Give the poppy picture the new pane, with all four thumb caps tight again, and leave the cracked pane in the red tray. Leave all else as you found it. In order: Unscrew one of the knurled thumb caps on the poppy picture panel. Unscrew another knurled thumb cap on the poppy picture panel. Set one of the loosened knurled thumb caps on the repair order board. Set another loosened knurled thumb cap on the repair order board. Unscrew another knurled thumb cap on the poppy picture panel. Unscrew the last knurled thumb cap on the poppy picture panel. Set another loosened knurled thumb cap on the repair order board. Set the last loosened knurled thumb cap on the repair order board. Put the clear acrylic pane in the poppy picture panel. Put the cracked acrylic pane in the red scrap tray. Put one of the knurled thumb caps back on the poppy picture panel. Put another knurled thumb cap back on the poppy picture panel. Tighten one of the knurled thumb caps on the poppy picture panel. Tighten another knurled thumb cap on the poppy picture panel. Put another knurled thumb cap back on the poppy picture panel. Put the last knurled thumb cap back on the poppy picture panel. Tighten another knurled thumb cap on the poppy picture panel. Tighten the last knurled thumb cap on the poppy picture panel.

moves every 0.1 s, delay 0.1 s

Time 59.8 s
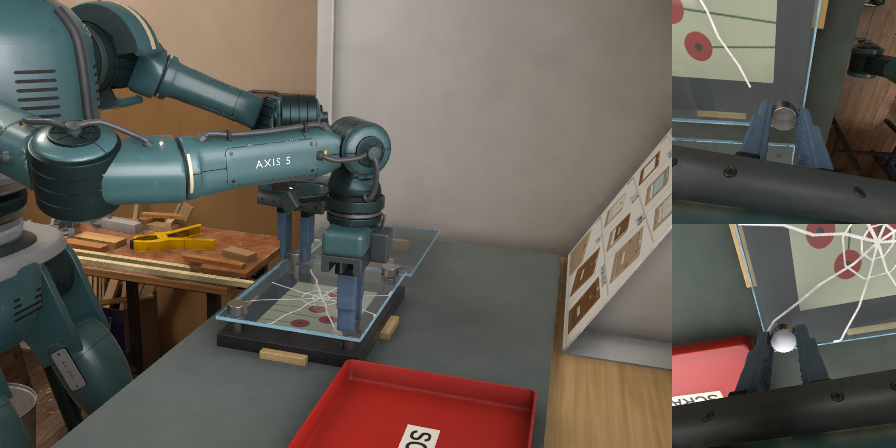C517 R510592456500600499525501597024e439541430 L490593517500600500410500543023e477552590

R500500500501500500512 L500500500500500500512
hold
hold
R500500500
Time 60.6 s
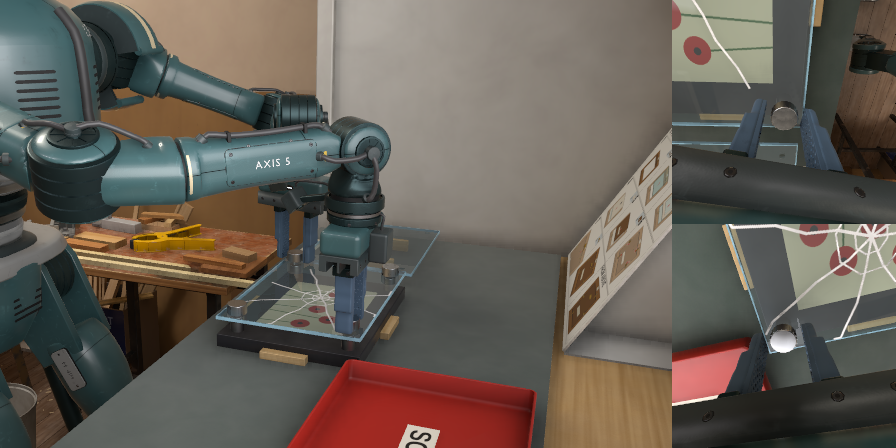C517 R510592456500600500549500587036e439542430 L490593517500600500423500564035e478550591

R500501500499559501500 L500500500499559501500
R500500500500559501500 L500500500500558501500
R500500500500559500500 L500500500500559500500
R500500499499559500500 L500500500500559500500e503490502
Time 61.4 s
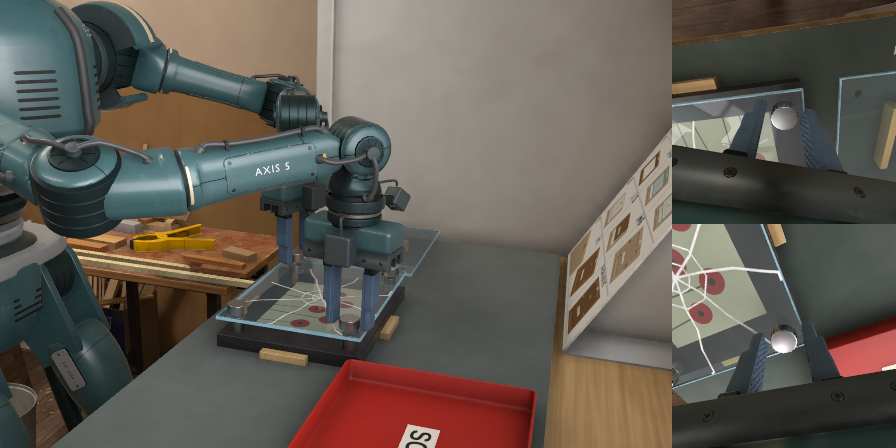C517 R510592456500600500576500435036e439546432 L490593517500600500578500562035e480543592

R500500500500559500500 L500500500500559500500
R500501500500559500500 L500500500500559500500e502492500
R500500500499558501500 L500500500500559501500
R500500500499559501500 L501500500500559501500
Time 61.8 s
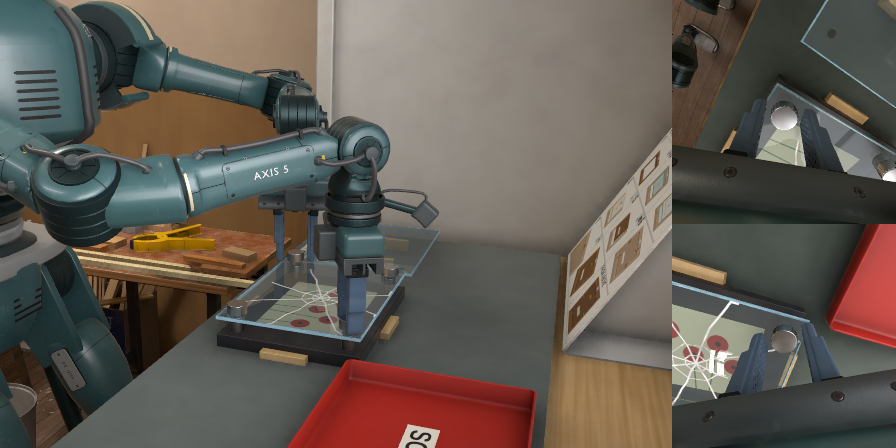C517 R510592456500600500509500400036e438549433 L489593517500600500600500490035e481541592

R500500500500559500500e499505502 L500500500499559501500
R499500500500559500500 L500500500499559500500
R500500500499559500500 L500499500499558500500e501493502
R500500501499559500500 L500500500500559500500
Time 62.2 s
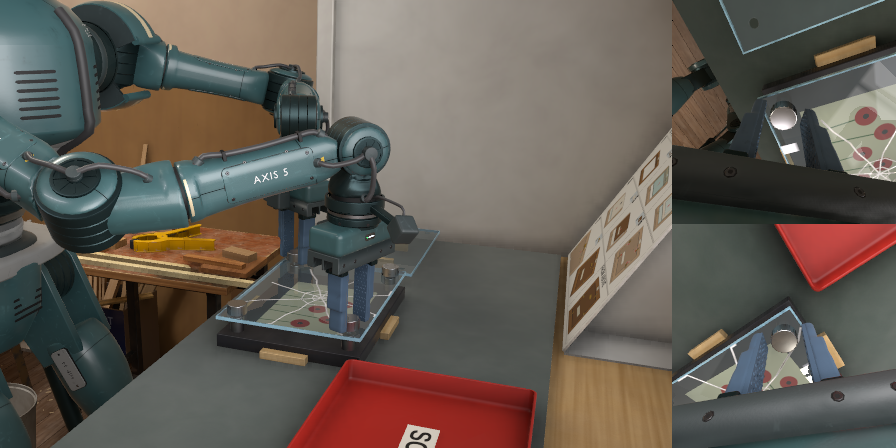C517 R509592456500600500421500438036e438552436 L490593517500600500546500411035e481538592

R500500500500559500500 L500500500500560501500
R500501500500558500500 L500500500499558501500
R500500500499559501500 L500500500499558501500e501493501
R500500500499559501500 L500500501500559500500
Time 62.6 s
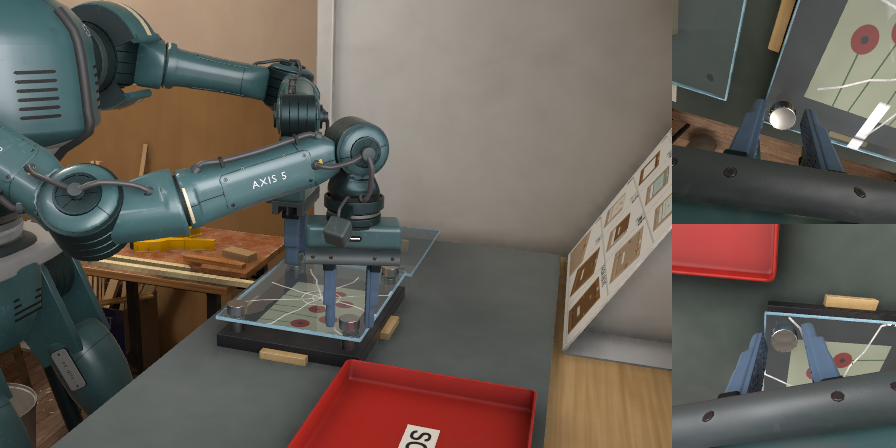C517 R509592456500600500403500523036e438555440 L490593517500600500459500409035e482535592

R501500500499554500500e500504506 L500500500499555500500
R500500500500534500500 L500500500499535500500
R500500500500512500500 L500500500500512500500
hold
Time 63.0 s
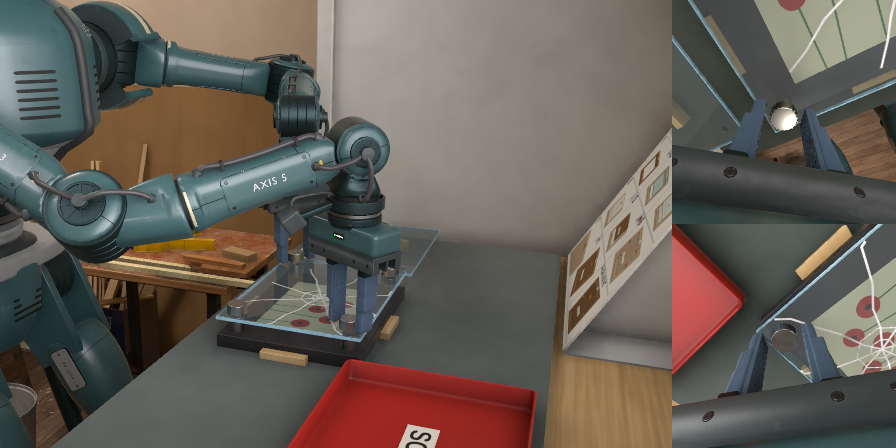C517 R510592456500600500435500576036e438556441 L490593517500600500413500451035e482534592

hold
R500500500500500500464 L500500500500500500464
hold
hold
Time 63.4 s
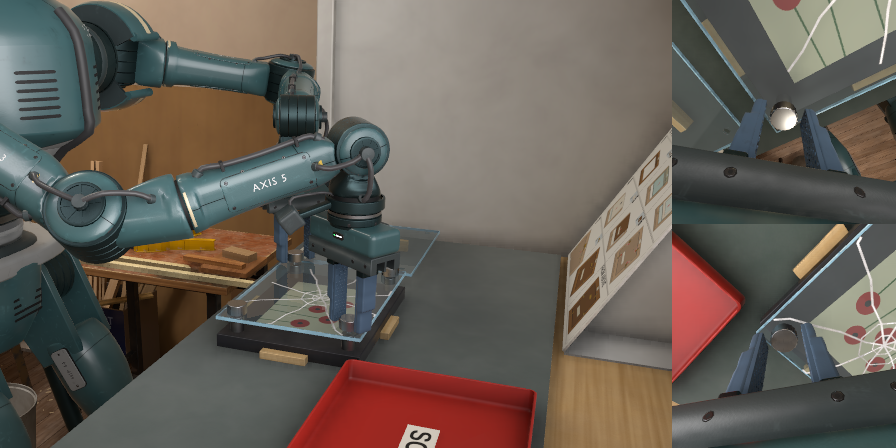C517 R510592456500600500435500576026e438556441 L490593517500600500413500451031e482534592

R500500500
hold
hold
R500500500500495500500 L500500500500496500500
R500500500500475500500 L500500500500475500500
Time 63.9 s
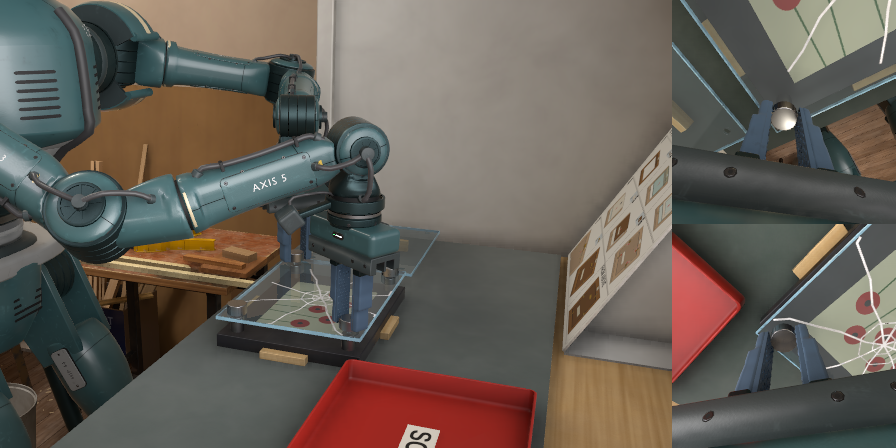C517 R510592456500600500435500576024e438556441 L490593517500600500413500451024e482534592

R500500500500454500500 L500500500500453500500
R500500500501444500500 L500500500500443500500e500501499
R500500500501441500500 L500500500501441499500
R500500500501441499500 L500500500501441499500
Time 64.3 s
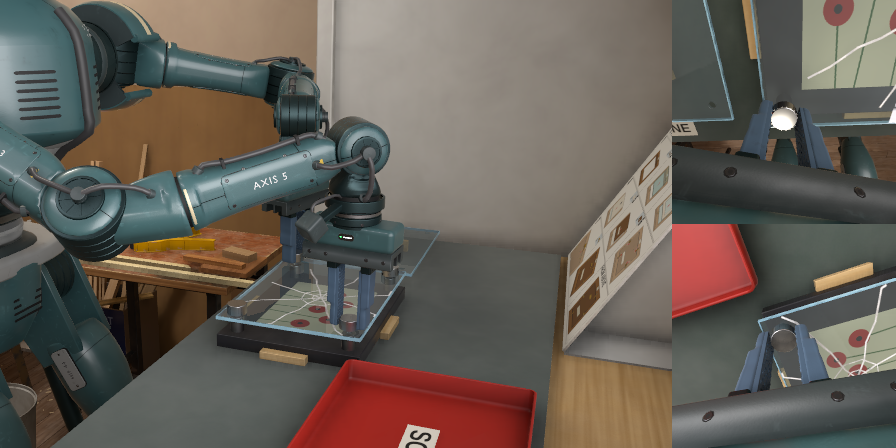C517 R509592456500600500401500517024e438554439 L490593517500600500465500406024e482535592

R500500500501441499500 L500500500501442500500
R500500500501441500500e501491492 L500500500501441500500
R500500500501441500500 L500500499501441500500
R501500500501442499500 L500500499501442500500
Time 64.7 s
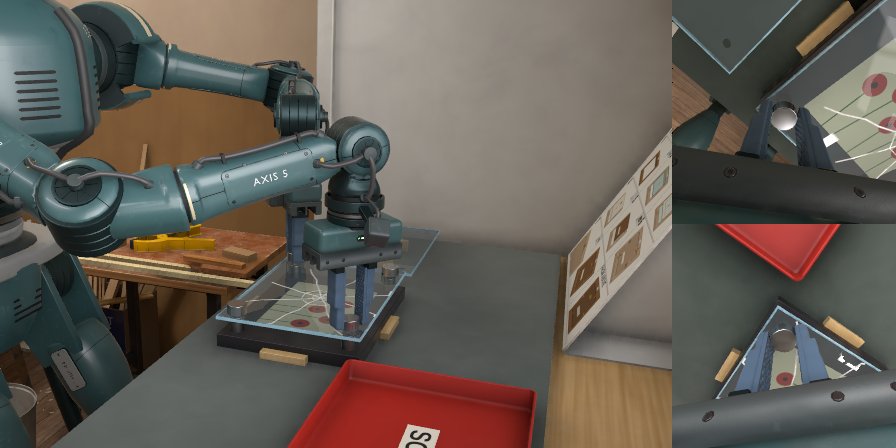C517 R509592456500600500425499434024e439551435 L490593517500600500550500413024e481538592

R501500500501441499500 L500500499501441500500
R501500500501441499500 L500500499501441500500e499504500
R501500500501441500500 L500500499501441500500
R501500500501442500500 L500500499501441500500
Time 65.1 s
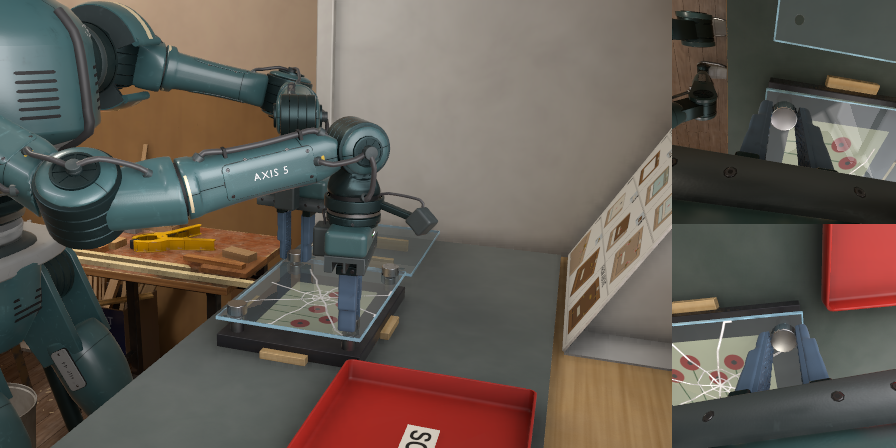C517 R509592456500600499503499400024e439548433 L490593517500600500599500484024e481540592

R501500501502441500500 L500500499500441499500
R501500501502440500500 L500500499500441499500
R501500501501441499500e500492494 L500500499500442499500e499504499
R500500501501441499500 L500500499501440499500
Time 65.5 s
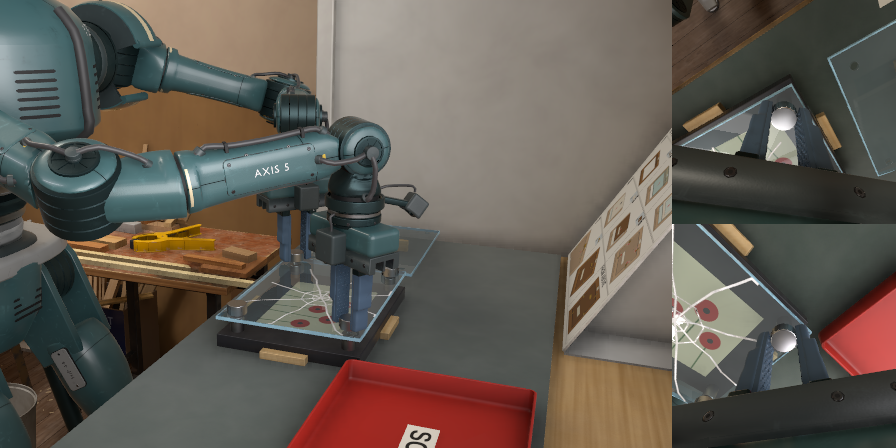C517 R509592456500600499579500439024e439545432 L489593517500600500575500566024e480543592

R500500501501441500500 L501500499501441499500
R500500501501440500500 L501500499500441499500
R500500501501441500500 L500500500500441499500
R500500501501441500500 L500500500500441499500e498506499
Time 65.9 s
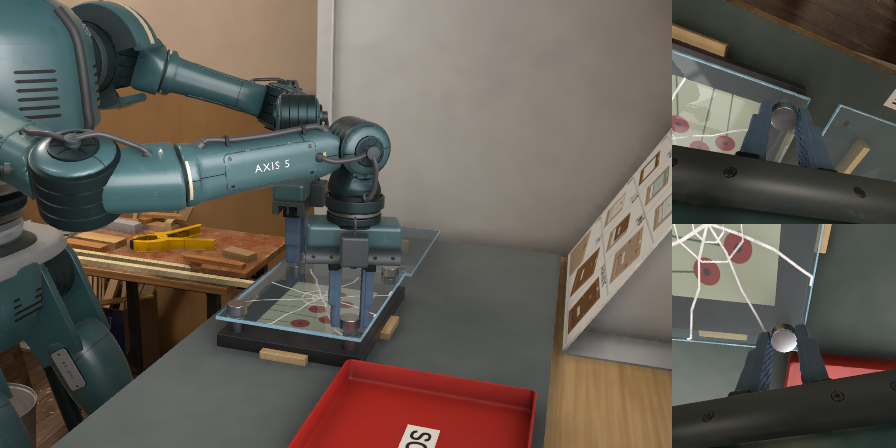C517 R510592456500600500597500523024e439543431 L490593517500600500496500600024e479547591

R500500501501441500500 L500500500501441500500
R500500501501441500500 L500500500500441500500
R500499500501445500500 L500500500500445499500
R500498500501465500500 L500498500500465499500
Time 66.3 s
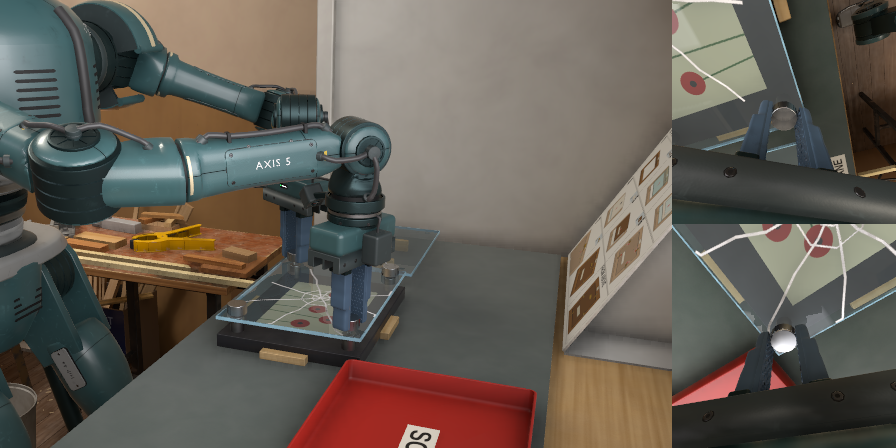C517 R510592456500600500554500584024e439541430 L490593517500600500427500569024e478550591

R500496500500487500500 L500496500500487500500
R500495500 L500495500
R500494500 L500494500
hold
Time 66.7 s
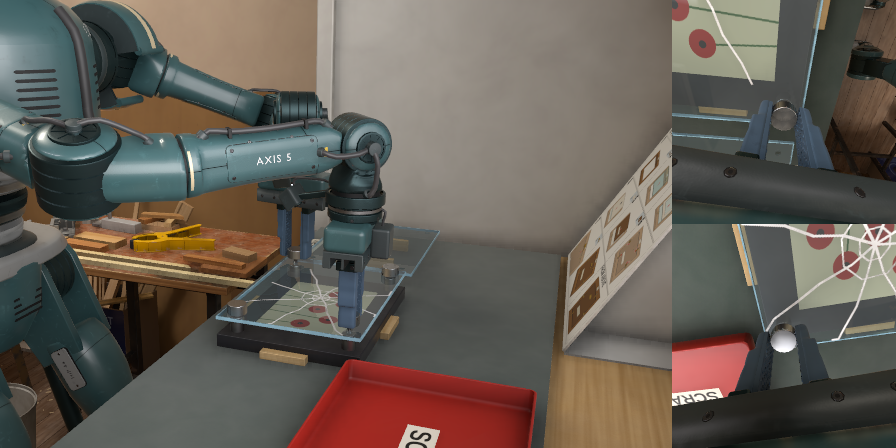C517 R510590456500600500525500597024e439540430 L490591517500600500410500543024e478551590

hold
R500500500
hold
R500499500500501500500 L500499500
R500498500500508499500 L501496500500503499500
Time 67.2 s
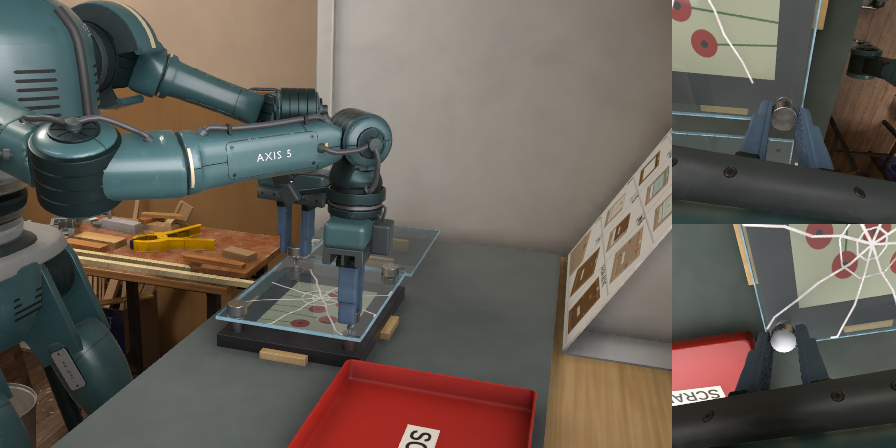C517 R510589456500600500525500597024e439540430 L490590517500600500410500543024e478550590

R499496500500517499500e499497496 L504493500499508497500
R497494498500529499500 L510490501496513492500
R496493496500539499500 L518487502493518486500
R493495494501544499500 L527487504493520481500e496489523
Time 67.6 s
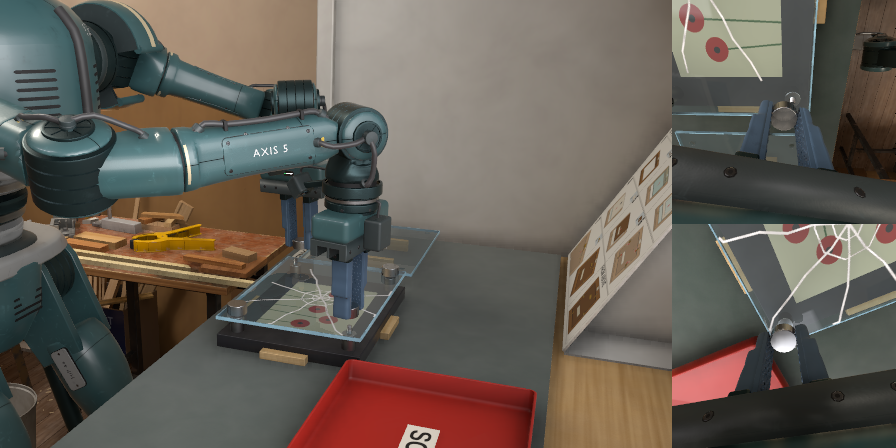C517 R509587455501600500555500583024e439539428 L493587517508600495418510556024e478549592

R491497493501545499500 L535490505494520477500e494489525
R488499490501546499500 L543494508497519476500
R486500489501546499500 L548497510501518479500
R485500487501546499500 L552499512505518484500
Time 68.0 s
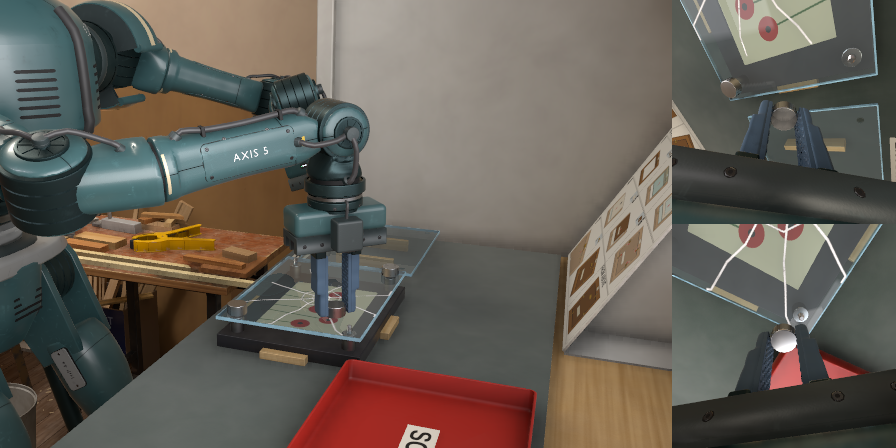C517 R503586451504600500598496521024e433544421 L512583519539590480449539577024e475544604

R483500487501546500500 L553499514509518491500
R483500487501546501500e487507486 L551502515513518500500
R484501487501546502500e488506488 L547505514515518508500
R486505489501544502500 L538510512515518514500
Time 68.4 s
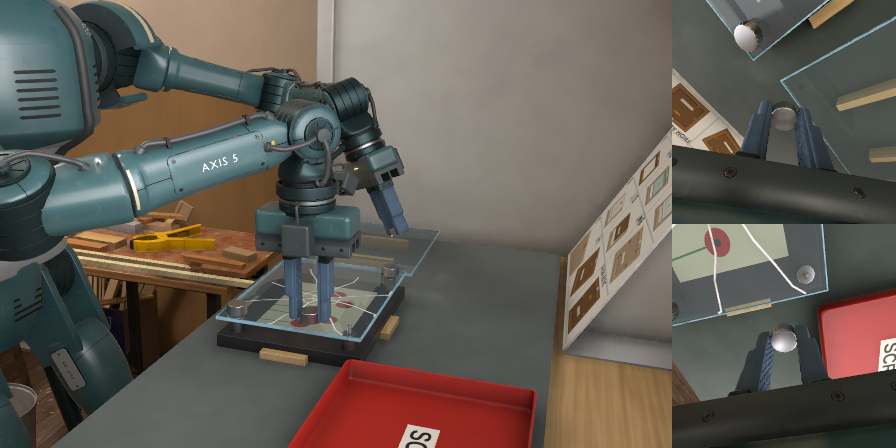C517 R496586446504600499589496454024e427547415 L535584525537592485474526593024e478540599

R488508492501541502500 L530514511513517517500
R491511494501539502500 L521516508510517517500
R493514496501538502500 L515518507508517516500
R495517496500538502500 L511520505507517514500
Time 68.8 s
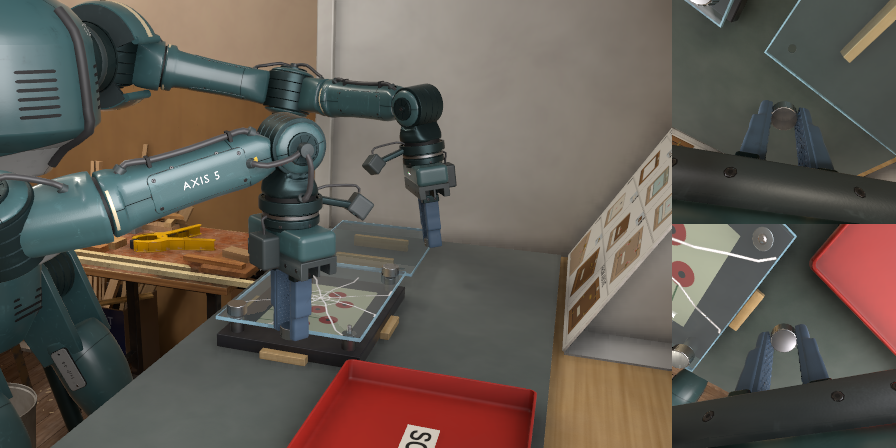C517 R492591443501600500547499412024e423553414 L545591528511599496496505600024e483537581

R496520497500541501500 L507522504505519510500
R498521499500543501500 L504523503503519505500
R499520501500540500500 L501522502501518502500
R500518501499533500500 L500519501500515500500
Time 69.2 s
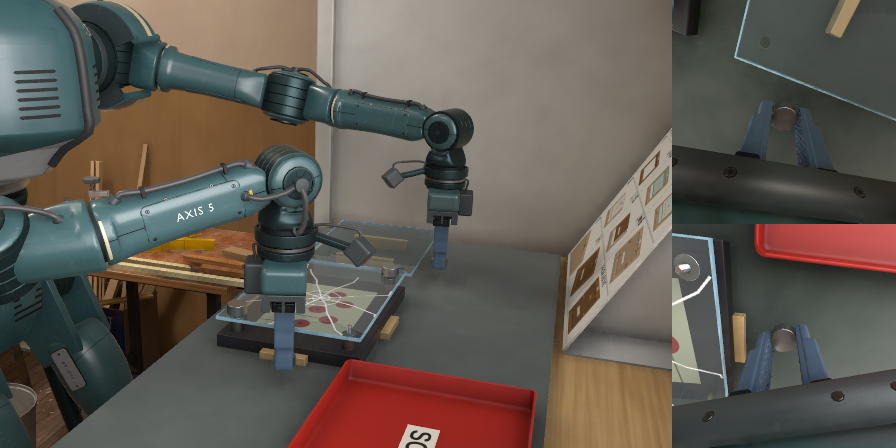C517 R491600443500600500487500401024e421559417 L547601529500600500523500597024e483539569

R500513500500520500500 L500513500500509500500
R500508500500509500500 L500508500500504500500
L500504500
L500503500
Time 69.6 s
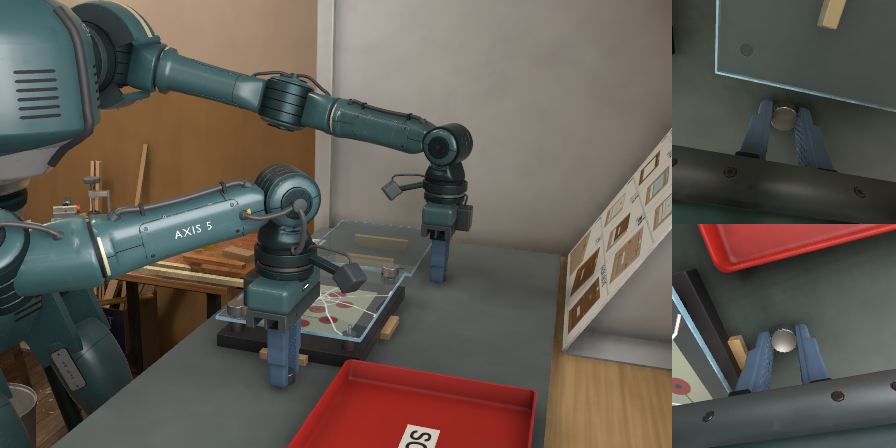C517 R491603443500600500468500405024e421561418 L547604529500600500532500595024e483540568

hold
hold
R500503500500500500514 L500503500500500500514
hold
hold
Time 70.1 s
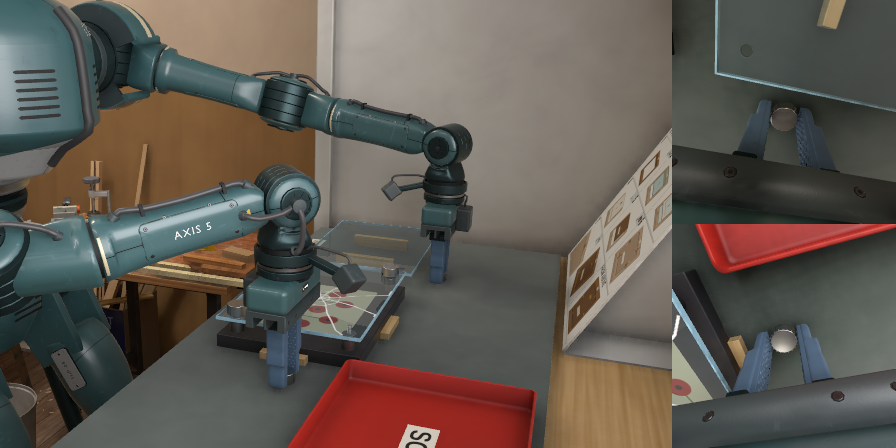C517 R491604443500600500468500405035e420562418 L547605530500600500532500595035e483541568

hold
R500499499500501500500 L499501498500502500500
R500494499500505500500 L499496498500511501500
R500488500500510500500e503495498 L500490499500524501500
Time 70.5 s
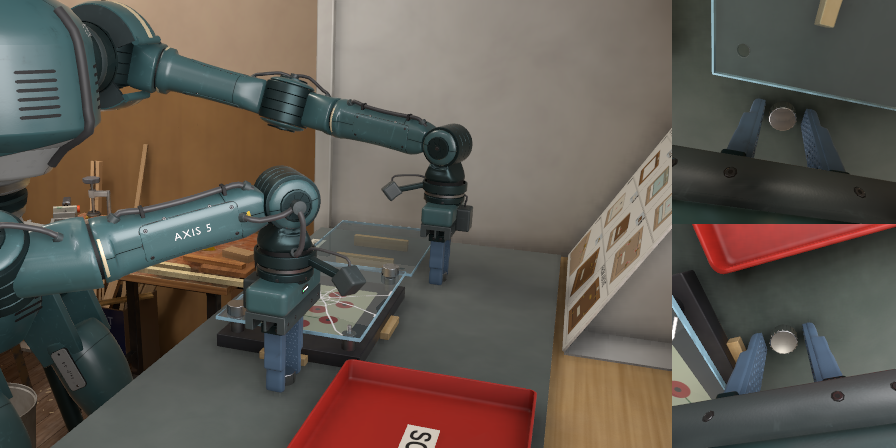C517 R490603442500600500465500406038e420562418 L547604529500600500539500592038e483540568

R500481500500516500500e504493498 L500481500500538500500
R500476500500521500500e505488496 L500476500500548500500
R500473501500524499500e505482492 L500472499499553499500
R499473502499524497500e503479488 L499472497499554497500e502485517
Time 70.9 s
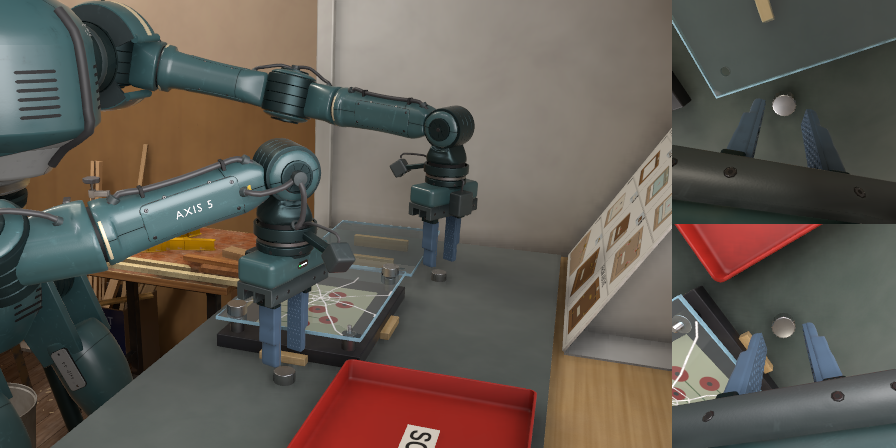C517 R490593443501600500439501421038e422557415 L547594529501600500587499548038e484536571

R497474506500524494500e499481486 L496474494500554493500
R495478510501524492500e496491490 L494478490501553489500
R493486513502524491500e493502494 L491485485502553487500
R490493517502524491500 L488492481504554486500
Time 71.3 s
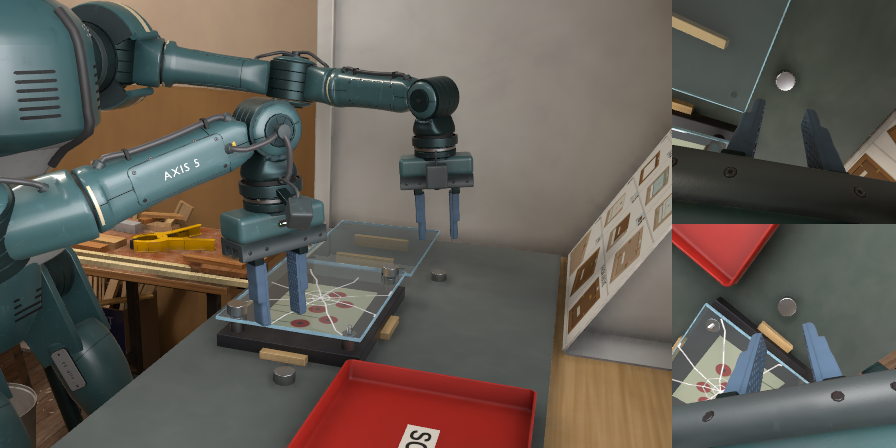C517 R489585446510599499418508444038e421552411 L545585526513599496597487479038e484532579

R488497520503523492500 L485497478505553488500
R485499523505523495500e495507500 L482500476507552491500
R483500524506524499500e500497499 L480501475510552496500
R483501523505524503500e506490499 L480501475511552500500
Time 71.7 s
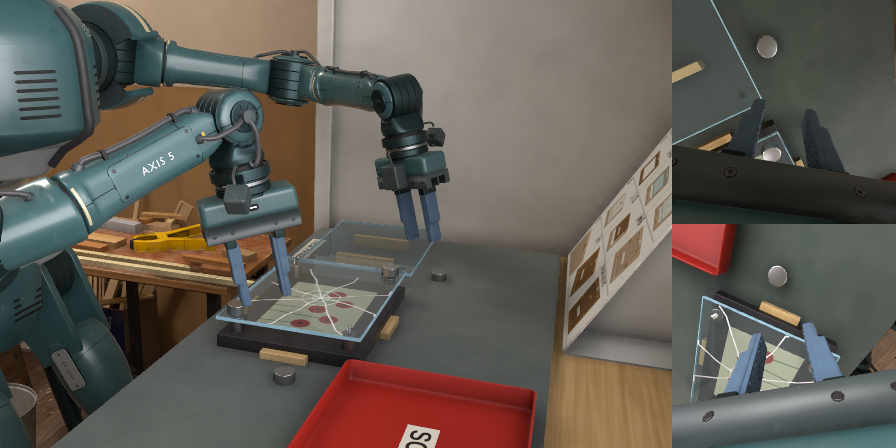C517 R483583457520598499404519481038e418555411 L536584515523597490541481411038e484532585

R483502522505524507500e510489503 L480502477512553504500
R484503520504523509500e511493507 L481503481512552507500
R486503516502521510500e511492507 L484504485510549509500
R489504512501518510500e510494507 L487505489508541509500
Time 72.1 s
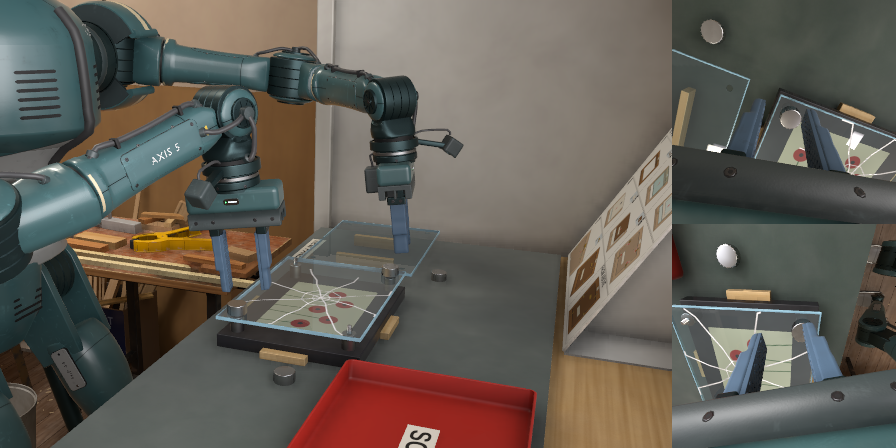C517 R476585465508600499401508515038e423551413 L528585507508600495467498406038e485530575

R493503508501511508500e507495505 L492504493505525507500
R496503505500505505500e504496502 L495503496503511505500
L497501499502504503500
hold
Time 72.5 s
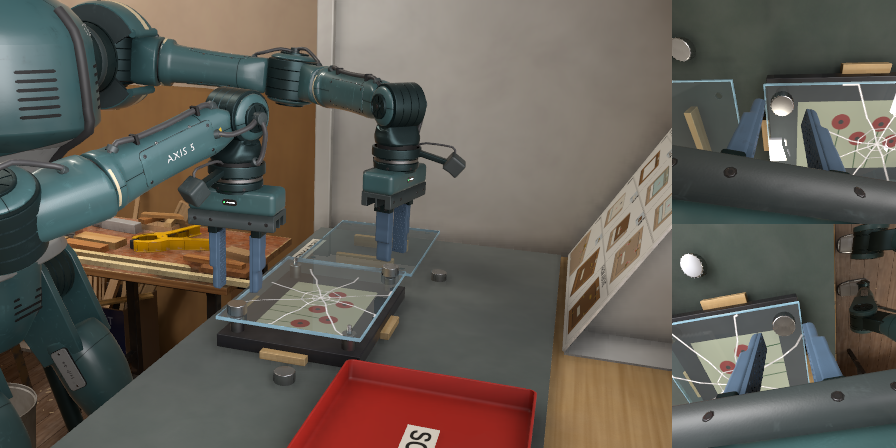C517 R474586468500600499403500526038e425549414 L525587505500600500445500416038e485530568

hold
R500504499501500500503 L501505501500499500503
R499510499 L501510501
R500514499 L500513501
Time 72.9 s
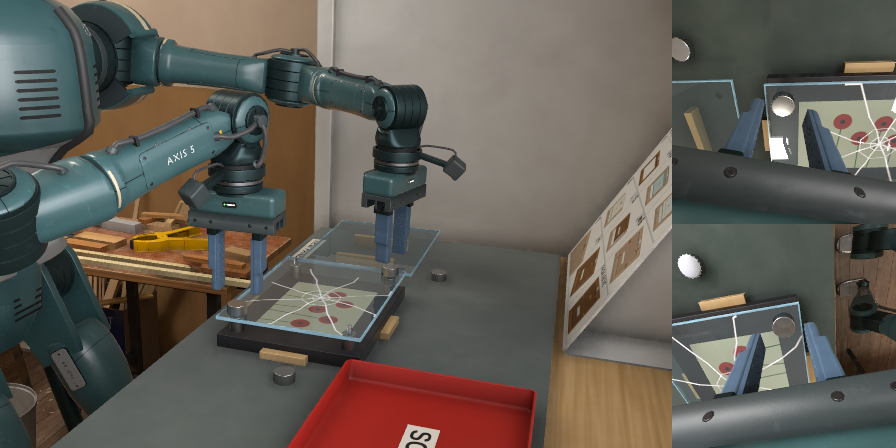C517 R474588468500600500403500526041e424550414 L525589505500600500446500416041e485531568

R500514499 L500513501
R500512499 L500512501
R500508500 L500508500
R500504500 L500504499
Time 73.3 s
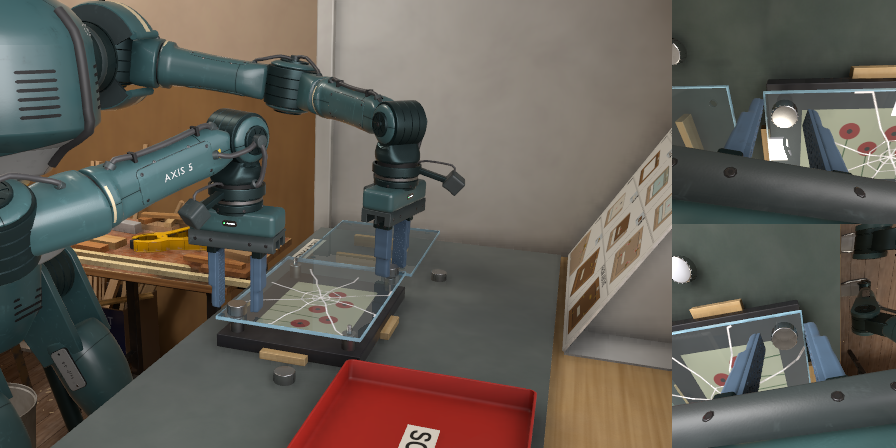C517 R474593467500600500403500526041e423552414 L525594505500600500446500416041e484534568

hold
L500500500
hold
R500500500500500500460 L500500500500500500460
L500500500
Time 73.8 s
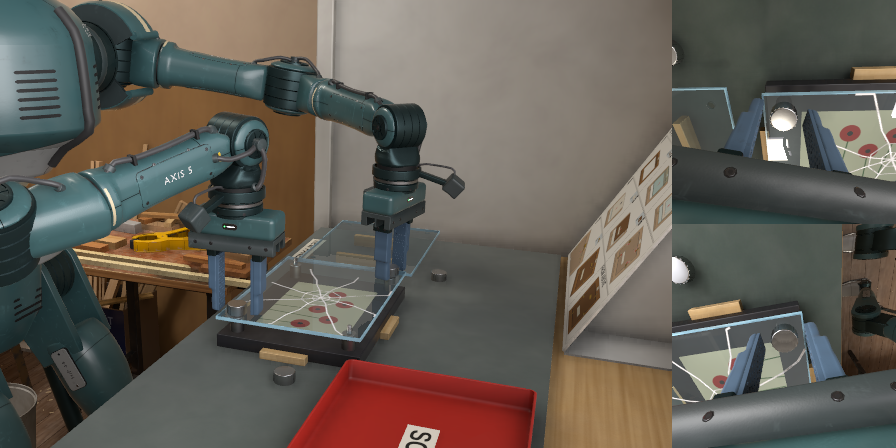C517 R474593467500600500403500526040e423552414 L525594505500600500446500416041e484534568

hold
hold
hold
hold
